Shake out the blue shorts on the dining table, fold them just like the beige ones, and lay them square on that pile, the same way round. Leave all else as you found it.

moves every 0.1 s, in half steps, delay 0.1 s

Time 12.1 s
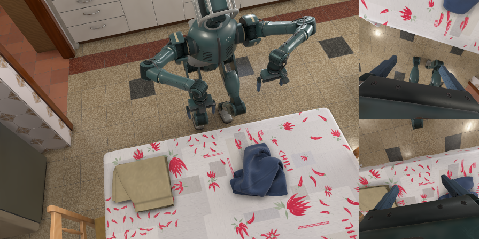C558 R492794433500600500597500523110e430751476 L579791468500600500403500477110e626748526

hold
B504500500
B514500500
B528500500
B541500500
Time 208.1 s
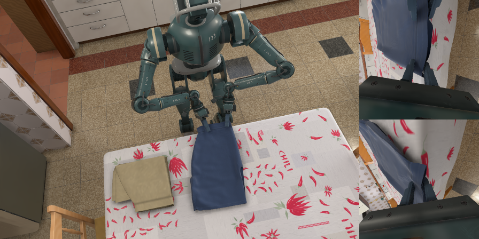C558 R499848441533567433470574560021e412790452 L526847444492567426507575566019e601783488

R500500500500500500492 L500500500500500500493
R498502499502500501492 L500500500500500500493
R498504499502500501495
hold
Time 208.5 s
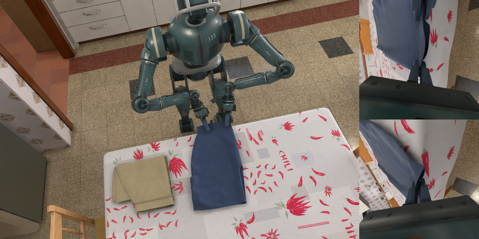C558 R499848441534567434471574560008e412790452 L526847444492566426507575566006e601783488

hold
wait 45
R497494501508500503500 L500490504509500501500
R496482507516500505500e499476487 L499478509518500502500e506468490
R496474509520500506500e498470484 L499472509519500503500
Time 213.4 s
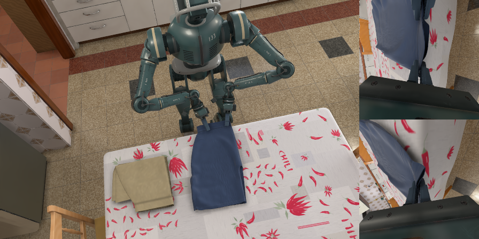C558 R499847441533568435470573561007e412789451 L526846444492568427506573568006e601782488

R497468512521500504500e497470486 L500470512519500503490
R497466515524502504500 L500466514521500504500
R497462515524502504500 L497462515524500504500
R496458517523500505500 L498462518524500504500
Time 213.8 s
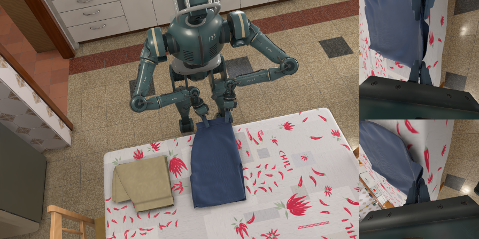C558 R498840444531579447468561573006e411783448 L526839447490579439504562579005e603774486

R496454517523500505500 L498458518524500504500
R497452519523500505500 L497452519524500504500
R496450521526500505500 L498448522524500504500
R495446523526500505500 L498446522527500503500
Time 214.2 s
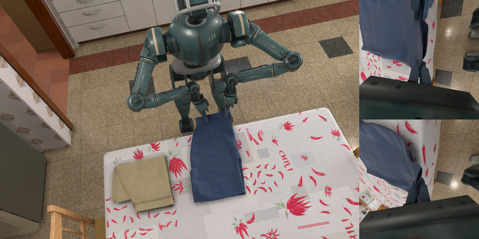C558 R498830448528588461466546582006e411776446 L525830451487588454503546588005e605765485

R495444523526500505500 L498446522527498503500
R495444523527500506500 L496446524527498503500
R494444525525500506500 L498446525524500504500
R495444523518500505500 L498446522519500503500
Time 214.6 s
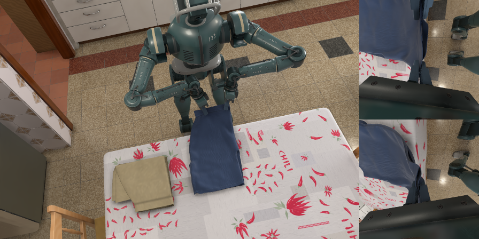C558 R497818453525595480465528589006e410768444 L524817456484595472501529596005e607756485

R496446521513500501500 L499448521515500503500
R497448519511500502500 L500452519512500500500
R496452517509500504500 L498454518510500499500e500466500
R496456517509500504500e504468493 L499458516510500499500
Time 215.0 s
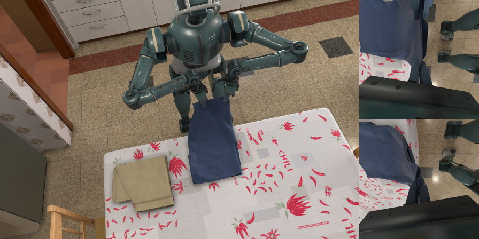C558 R496806457523597491464517592006e411762442 L523805461481597483501517598005e607749486

R495458516509502501500e502472497 L500460514509500501500
R496462514509502501500 L500464514507500500500
R497466512506500502500 L501466513507500500500
R498468511505500503500 L500470512508498498500
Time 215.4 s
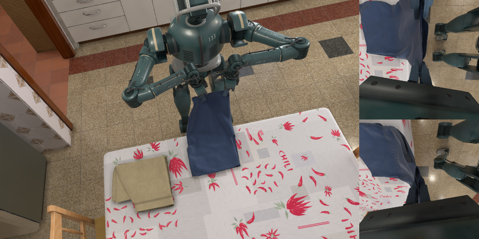C558 R495797461522598497465511593006e412757441 L522796464480597489501512599005e607743486

R498472511506500502500 L501474510507498500500
R497482505 L501484506
R497494501 L502496501501500498500
hold
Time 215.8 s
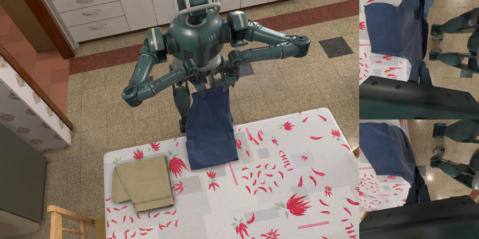C558 R495791463521598500464507593006e413754441 L522790466479598493501507600005e607741486

hold
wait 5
R499494502 L502496501
R500484504 L502490504
R502474508502502501500 L506484506
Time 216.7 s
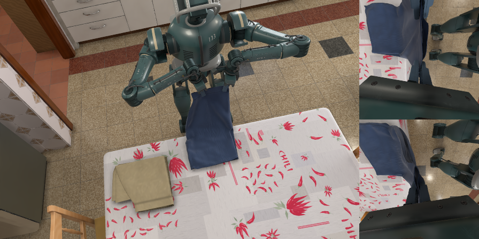C558 R495790463521598501464507593006e413754441 L522789466479598493501508600005e607740486

R503468509 L505478508503498499500
R504466512502500501500 L505476508
R502466511502500501500 L505476508502500497500
R502472508 L503480507
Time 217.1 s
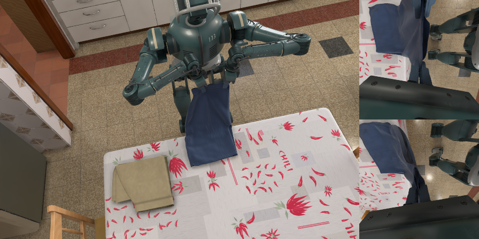C558 R496783466521598502464506593006e415750440 L522784468479598494500507600005e607738487

R503480507 L503486507
R502488504 L503494502
hold
hold
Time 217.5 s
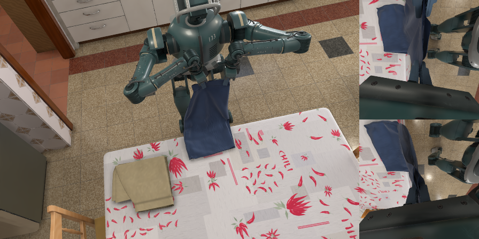C558 R496779467520598502464506593006e417747440 L523780469480598494501506600005e607736488

hold
hold
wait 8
R502500482502500501500 L503502485503498499500
R506500466 L504502472
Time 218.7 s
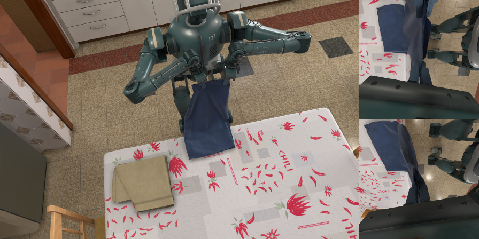C558 R496779467520598502464506593006e417747440 L523780469480598494500506600005e607736488

R507502459502498501500 L506502466503496499500
R507502459503498499500 L506502466
R507502459503498499500 L507502464500498500500
R508502458 L508500462502496501500
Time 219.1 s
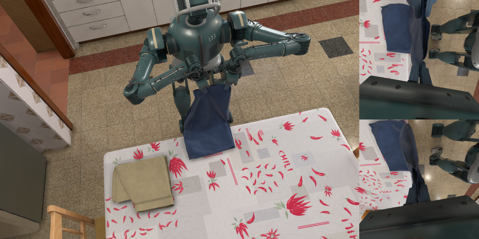C558 R498779458520598504463504593006e416749440 L524781462480598496498504600005e607738486

R509502456502498501500 L508500462e496498495
R509504456502496501500 L507500459502498501500e494496494
R509506453 L509500456502496501500
R510506452503498499500 L510502454
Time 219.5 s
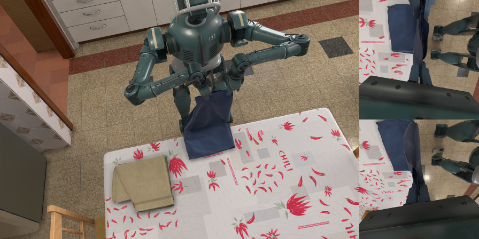C558 R500780449519598506461502592006e417750440 L526781453479598497496503600005e606738485

R512508448503496499500 L511506453503496499500
R513514447 L511510453503496499500
R513522447502498501500 L513518451
R515526448502496501500 L515524448500496500500
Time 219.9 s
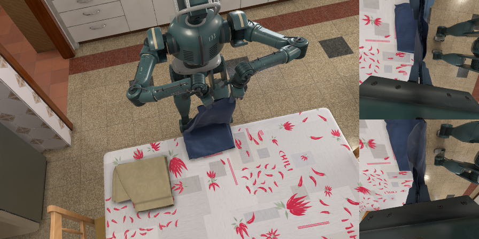C558 R503783437519598508459501591006e419752439 L528783442479598498494501600005e604740483

R516528446 L515530448502496501500
R516532446500498500500 L514534449502496501500
R514536449502498501500e521506497 L514538452
R514536452502496501500 L513538454500496500500e489510488
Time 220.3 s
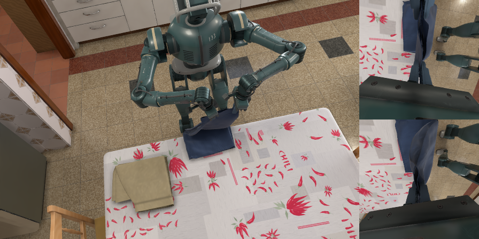C558 R506790425519598510457499590006e424755438 L531790431479598499491499600005e602744480

R512534455 L514536457
R512534460 L513534458500498500500
R510536462500500500500 L510538462
R509536463 L510536466
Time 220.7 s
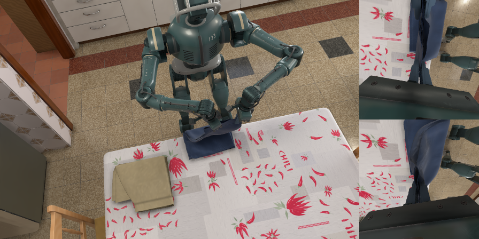C558 R509798416518598511455498589006e429756438 L534798422478598499490499599005e599747477

R509538468 L511536469
R507536471 L510536470
R506536473 L507536474
R506536475 L506536475
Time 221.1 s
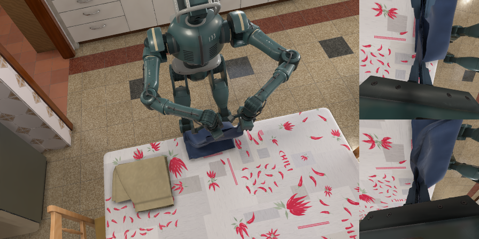C558 R511806409518598511455498589006e433760438 L536806415478598499490499599005e596751474

R505534477 L508534477
R507532478 L507534478
R506532480 L506532480
R504530483 L505530484
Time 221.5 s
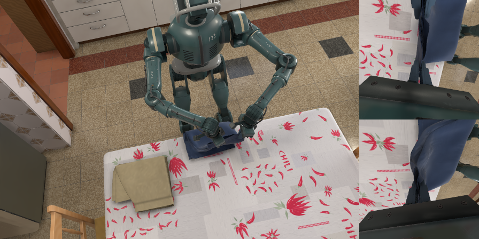C558 R512814404518598511455498589006e438763439 L537814410478598499489499599005e593755472

R502520489 L504518491
hold
L500500500
hold
hold
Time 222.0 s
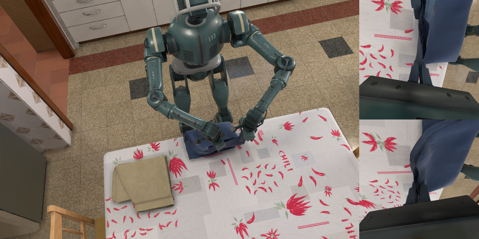C558 R513817402519598511455498589006e440765439 L538818408478598499489499599005e592758472

R499498502 L499498502
R496494509 L498494511e503490499
R494490520 L495490518
R492486531 L492486531500502500500
R491484540 L490484538
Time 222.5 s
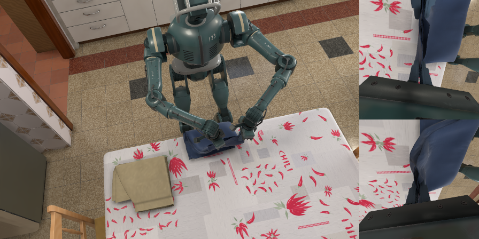C558 R512816404518598511455499589006e438764439 L537817410478598499489499599005e593756472

R489482547 L488480545
R486480551500502500500 L487478549
R487480549e467492500 L487480546502502501500
R489482543 L487482542
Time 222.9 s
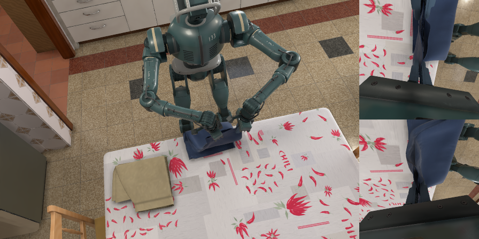C558 R509812414519598510456499590006e430765439 L535812419479598498490500600005e598754476

R491486532 L491486532e511488509
R494490525 L494488525e507484504
R497494512 Le502494504
hold
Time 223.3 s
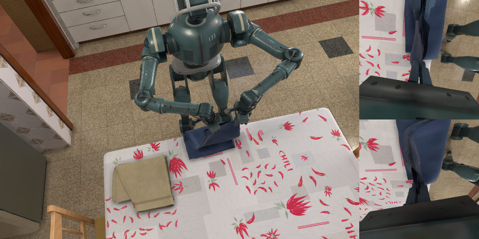C558 R507809421519598510456499590006e425764439 L533809427478598499491499600005e601752478

R500500500 L500500500
hold
hold
hold
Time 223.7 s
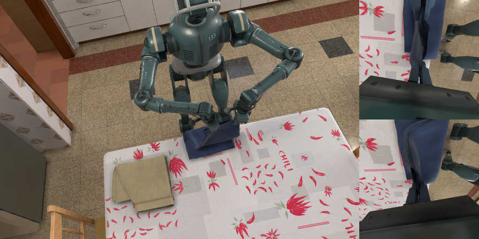C558 R507809422518598510456499590006e425763439 L533809427478598499491499600005e601752479

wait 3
R497492508 L496492509
R494484517498500499500 L493484519498500499500
R491478525 L489480524
R489476528498500499500 L489478528498500499500
